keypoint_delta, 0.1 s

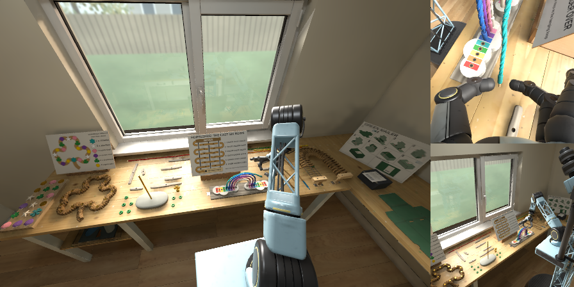R 354 849 674, -56 78 -27, -45 -2 89, 27, tips 0 -26 158, 30 125 157, 0 24 160, -30 125 157. Base. Camera 906, 0 65 76, 100 0 0

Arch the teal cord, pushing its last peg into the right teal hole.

R488516494492495501499497495t500500500i500500500m500501500r500500500
